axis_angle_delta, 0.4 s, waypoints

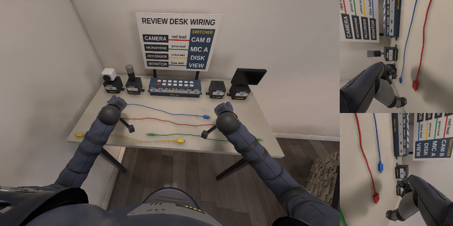R 519 -236 931, 27 -65 -71, 93 38 0, 45, tips 15 5 125, 15 86 125, 6 44 74, -10 40 66, -21 39 59. L 502 344 926, 21 67 -71, -96 29 -1, 43, tips 15 -5 125, 15 -82 126, 6 -44 74, -10 -40 66, -21 -39 60. Camera 125 9 1428, 61 7 -79, 11 -99 0

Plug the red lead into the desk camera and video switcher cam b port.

right position: 0.0 0.1 -1.8; rotation: -0.02 -0.01 -1.00 14.4; gripper: 2.3; thumb: 0.0 1.7 0.0; index: 0.0 -1.2 0.0; middle: 0.0 0.0 0.0; ring: 0.0 0.0 0.1; little: 0.0 0.0 0.0
left position: 0.0 0.0 -1.4; rotation: 0.02 0.01 1.00 13.1; gripper: 2.3; thumb: 0.0 -1.5 0.0; index: 0.0 1.0 0.0; middle: 0.0 0.0 0.0; ring: 0.0 0.0 0.1; little: 0.0 0.0 0.0
